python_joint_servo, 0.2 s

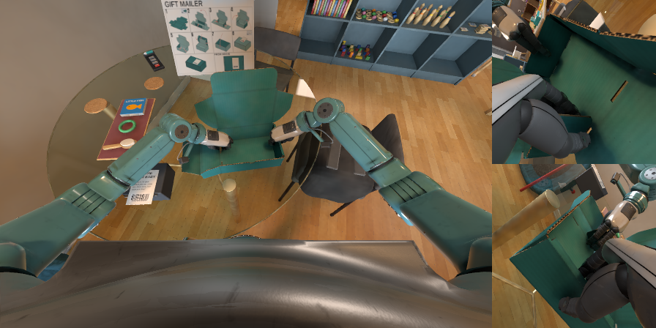R joints 43 28 -40 86 73 -69 -75, 514 -116 43, 27 8 -96, -15 99 4, 4, tips 13 32 124, 17 57 123, 7 45 58. L joints 38 28 -44 94 54 -58 -52, 510 99 19, 32 4 -95, -13 99 -1, 14, tips 15 -32 124, 20 -61 125, 4 -61 125. Torso joints 279. Base. Head 0 62. Camera 140 1 565, 47 0 -88, 0 -100 0
right.servo_j([0.751, 0.489, -0.693, 1.497, 1.280, -1.209, -1.315])
right.gripper.move(0.004)
right.move_thumb(0.013, 0.032, 0.124)
right.move_index(0.017, 0.057, 0.123)
right.move_middle(0.007, 0.045, 0.058)
left.servo_j([0.660, 0.485, -0.768, 1.634, 0.950, -1.017, -0.900])
left.gripper.move(0.014)
left.move_thumb(0.015, -0.032, 0.124)
left.move_index(0.020, -0.061, 0.125)
left.move_middle(0.004, -0.061, 0.125)
torso.move(0.279)
base.move(0.000, 0.000, 0.000)
head.move(-0.001, 1.080)

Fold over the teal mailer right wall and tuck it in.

right.servo_j([0.745, 0.482, -0.698, 1.461, 1.284, -1.206, -1.340])
right.gripper.move(0.000)
right.move_thumb(0.014, 0.038, 0.122)
right.move_index(0.017, 0.056, 0.123)
right.move_middle(0.007, 0.046, 0.065)
left.servo_j([0.662, 0.475, -0.775, 1.610, 0.945, -1.013, -0.908])
left.gripper.move(0.011)
left.move_thumb(0.016, -0.036, 0.123)
left.move_index(0.021, -0.061, 0.125)
left.move_middle(0.004, -0.060, 0.125)
torso.move(0.277)
